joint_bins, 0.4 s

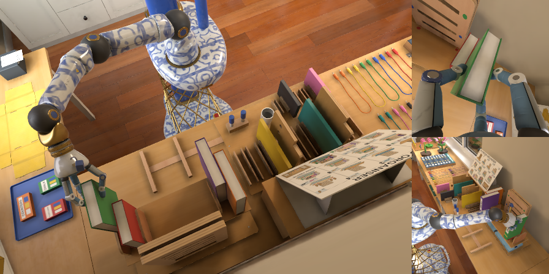R joints 79 71 94 53 124 -60 -120, 613 -467 371, 76 0 -65, 3 -100 3, 30, tips 0 -35 146, 13 10 143, -14 10 143. Torso joints 519. Base. Camera 929 -170 1129, -42 9 -90, 39 92 -9

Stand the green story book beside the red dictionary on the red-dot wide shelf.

130 131 127 132 127 132 129 26 128 128 128 128 128 128 128 128 128 128 128 128 128
